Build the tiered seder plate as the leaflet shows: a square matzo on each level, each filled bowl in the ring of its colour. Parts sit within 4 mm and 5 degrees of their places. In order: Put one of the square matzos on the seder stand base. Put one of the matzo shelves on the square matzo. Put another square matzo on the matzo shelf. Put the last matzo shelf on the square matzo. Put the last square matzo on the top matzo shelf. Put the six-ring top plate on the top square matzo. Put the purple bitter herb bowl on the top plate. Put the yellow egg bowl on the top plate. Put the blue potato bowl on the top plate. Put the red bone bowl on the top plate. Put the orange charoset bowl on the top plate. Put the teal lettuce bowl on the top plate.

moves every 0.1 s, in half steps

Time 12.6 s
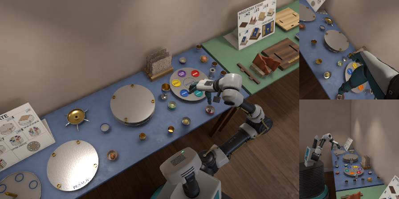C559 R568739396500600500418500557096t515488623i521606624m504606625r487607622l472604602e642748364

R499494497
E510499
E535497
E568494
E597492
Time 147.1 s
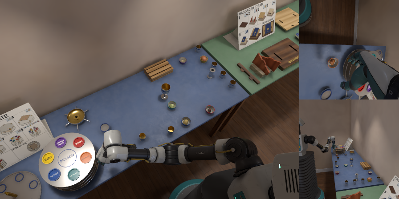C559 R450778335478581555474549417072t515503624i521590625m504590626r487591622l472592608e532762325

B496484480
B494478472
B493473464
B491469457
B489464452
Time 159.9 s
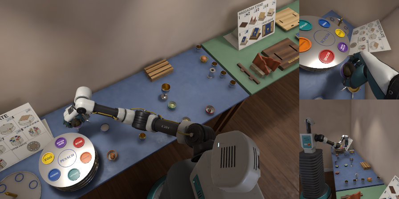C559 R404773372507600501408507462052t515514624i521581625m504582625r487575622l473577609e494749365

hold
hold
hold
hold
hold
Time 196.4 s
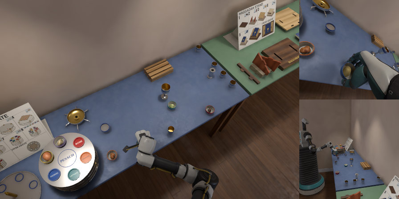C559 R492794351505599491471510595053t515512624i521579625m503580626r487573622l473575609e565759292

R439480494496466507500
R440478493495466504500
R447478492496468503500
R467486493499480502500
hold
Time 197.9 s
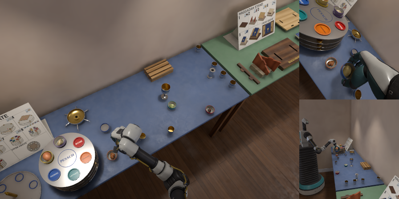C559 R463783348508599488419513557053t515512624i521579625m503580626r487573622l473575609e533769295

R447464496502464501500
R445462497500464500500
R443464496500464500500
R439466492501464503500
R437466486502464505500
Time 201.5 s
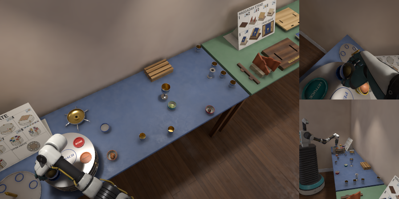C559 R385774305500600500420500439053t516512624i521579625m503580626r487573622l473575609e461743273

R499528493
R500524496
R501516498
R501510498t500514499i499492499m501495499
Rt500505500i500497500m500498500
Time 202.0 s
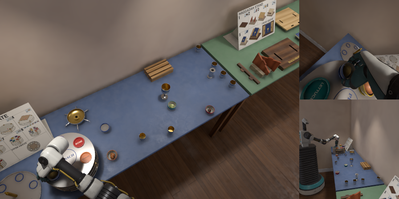C559 R384780305500600500420500440053t516512624i521579625m504580626r487573622l473575609e462745273

Rt500499500i500501500m500501500r500501500l500501500
Rt500497500i500503500m500503500r500504500l500504500
Rt500495500i500505500m500505500r500506500l500506500
Rt500494500i500507500m500507500r500513500l500513500
Rt500497500i500505500m500505500
Ri500502500m500502500
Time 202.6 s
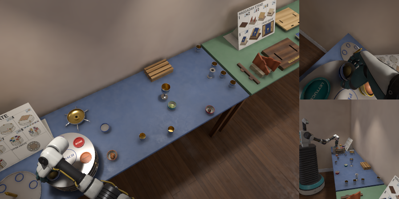C559 R385780305500600500420500440067t515505625i521587626m503587626r487585622l473589609e462745273

Rt500501500
Rt500501500
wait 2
R502488496
R502476496
R503458499500502500500
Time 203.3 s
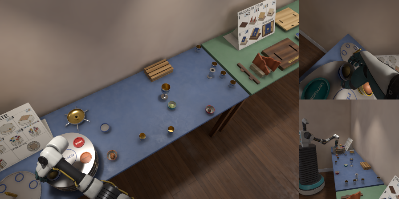C559 R385777304500600500420500440066t515506625i521587626m503587626r487587622l473589609e462745273

R503446506t500497500i500503500m501503500r500504500l500503499
R511442522499506502500
R519446536499512502500
R531462551499516502500
R537480561499520502500
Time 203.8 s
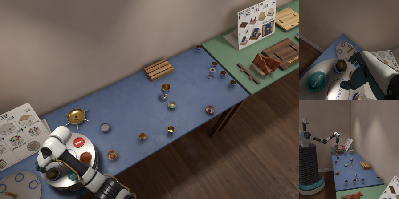C559 R388766312499600499416499446071t515504625i521590626m504590626r487591622l473592608e463742278

R544502565498520499500
R545516563498520499500
R542524552500518500500
R536524542501516498500
R526518528501510498500
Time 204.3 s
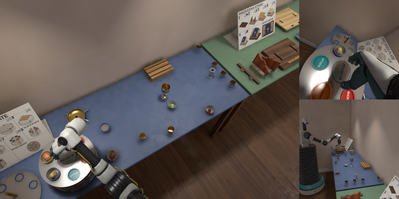C559 R400771328499600499408499462072t515504625i521590626m504590626r487591622l473592608e471747286

R518512517500506500500
hold
hold
hold
hold
R501496498 B500496495
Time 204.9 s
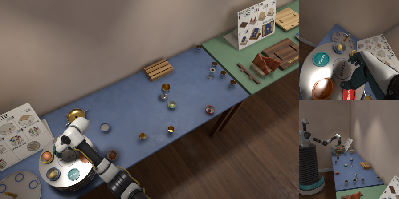C559 R401772330499600498407499463072t515504625i521590626m504590626r487591622l473592608e473749287

B500489487
B500481478
B501473469
B501466462
B500459454
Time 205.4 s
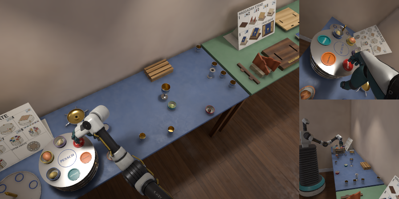C559 R424772352499600499403499474072t515504625i521590626m504590626r487591622l473592608e489749299

B499454447
B499451443
B499448439
B499444435
B499443433
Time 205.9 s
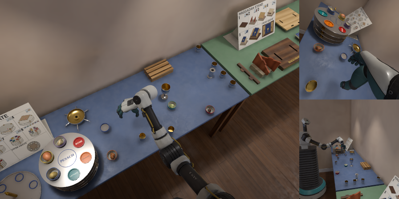C559 R474772384499600499400499494072t515504625i521590626m504590626r487591622l473592608e530749321

B498443434
B498443434
B499445437
B499449441
B499453446
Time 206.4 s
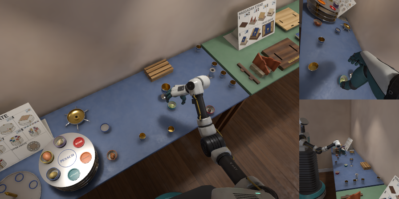C559 R547772410498600499402498521072t515504625i521590626m504590626r487591622l473592608e578749333

B499457450
B500464458
B500470465
B500478474
B500486483
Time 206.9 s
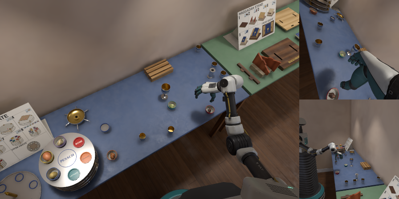C559 R586772415498600499406498534072t515503625i521590626m504590626r487591622l473592608e609749335

B501493492
hold
hold
hold
hold
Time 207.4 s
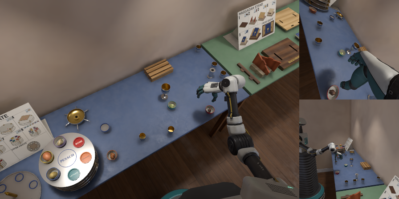C559 R587772415498600500406499535072t515503625i521590626m504590626r487591622l473592608e612748335

hold
hold
hold
hold
R504504499500502500500
R510512500500504500500
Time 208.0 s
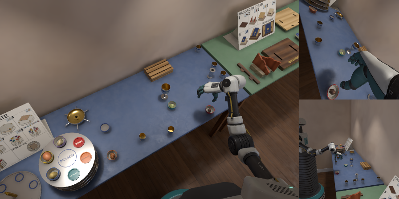C559 R588772415498600500406498535072t515503625i521590626m504590626r487591622l473592608e613749335

R519528502500508498500
R524542505501512498500
R532554507501514498500
R536560506500516500500
R538564505500518500500
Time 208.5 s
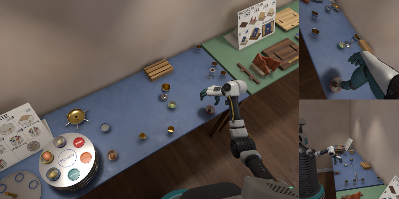C559 R595784417499600499411500545072t515503625i521590626m504590626r487591622l473592608e617754332

R536564506501518498500
R534558504501516498500
R527548502501514498500
R518532500502510500500
R512520497
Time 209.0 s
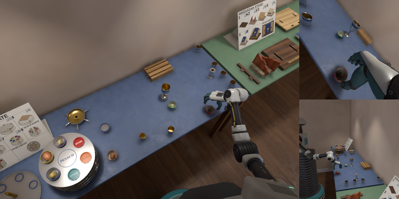C559 R603799419500600500417500556072t515503625i521590626m504590626r487591622l473592608e621758329

R506506499500502500500
R501500498
hold
hold
R497504497
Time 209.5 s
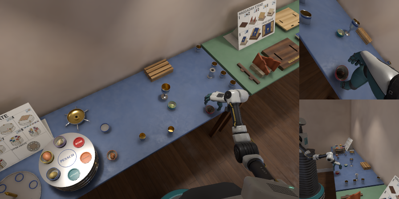C559 R604800419500600500418500557072t515503625i521590626m504590626r487591622l473592608e621759328

R497516497
R495530497
R495538497
R497540497
R500538498
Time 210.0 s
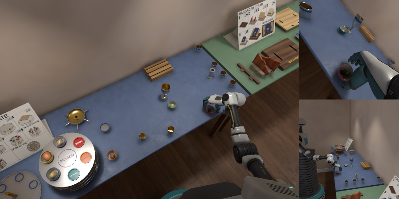C559 R604810418500600500418500557072t515503625i521590626m504590626r487591622l473592608e621759328

R500526498
R498516499502500500500
hold
hold
hold
Rt500505500i500496500m500495500r500495500l500495501
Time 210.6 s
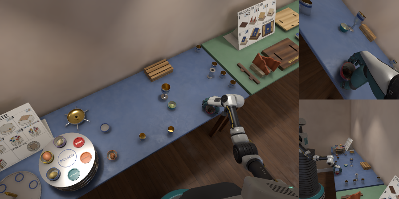C559 R603813419500600500418500557072t515503625i521590626m504590626r487591622l473592608e620759328

hold
Ri500496500m500495500r500495500l500494501
Rt500504500i500496500m500495500r500495500l500495500
Rt500504500i500496500m500495500r500495500l500495500
Rt500504500i500496500m500495500r500495500l500496500
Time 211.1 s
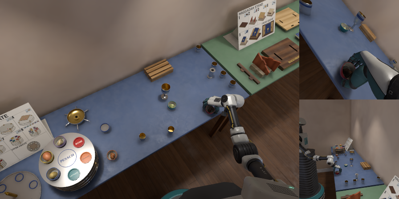C559 R603813419500600500418500557058t515510625i521584626m504582626r487583622l473583609e620759328

Rt500504500i500495500m500494500r500495500l499496500
Rt500499500i500495500m500499500r500495500l499496500
Ri500499500r500495500l500496500
Rt500507500i500498500m500498499
Rt500515499i500496500m500496499
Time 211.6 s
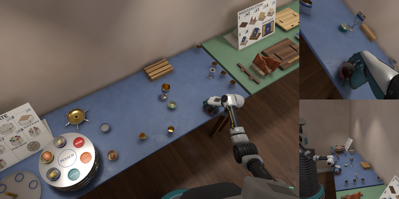C559 R603813419500600500418500557056t515510625i521580626m504580626r487576622l473577609e620759328

Rt501520498i500492499m500494499
hold
Ri499489498m500491498r500498500l500498500
hold
hold
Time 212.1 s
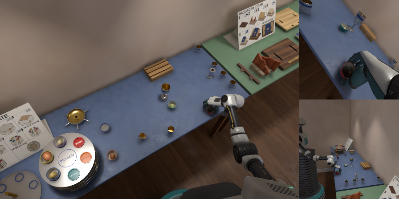C559 R603813419500600500418500557052t516512625i521580625m504580625r487574622l473575609e620759328

R499490496t500518497
R499480496
R500464500
R500450502500502500500
R502432508500504500500
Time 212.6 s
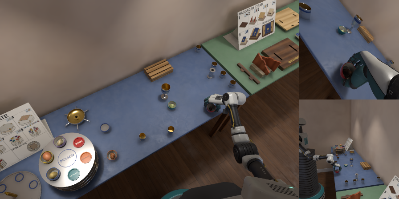C559 R604806419500600500418500558052t515512624i521580625m504580625r487574622l473575609e621759328

R501420514500506500500
R501410522500506500500
R502406524500506500500
R502406524500508500500
R501406522500508500500
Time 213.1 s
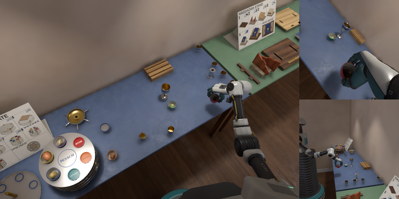C559 R604786425500600500421500562052t515512624i521580625m504580625r487574622l473575609e620751334

R501412520502508500500
R500424516502506500500
R498444509500504500500
R499464504500502500500
R498482500
